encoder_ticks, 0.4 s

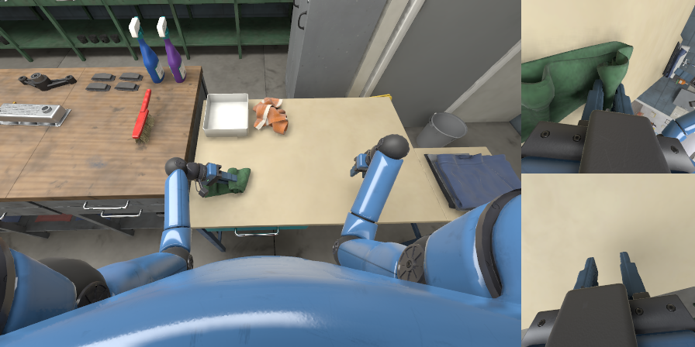R joints 29 8 111 3 -110 -16, 454 -406 901, 17 -3 -99, -19 -98 0, 35. L joints 7 7 87 53 -95 0, 486 88 844, 5 -79 -60, 3 -60 80, 18. Torso joints 688. Base. Camera 95 -4 1596, 48 -3 -88, -6 -100 0
2373,2140,3313,2085,798,1866,35,2129,2122,3039,2650,971,2051,18,688,0,0,2048

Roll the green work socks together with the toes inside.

2373,2140,3313,2085,798,1866,35,2155,2123,3063,2653,934,2055,22,688,0,0,2048
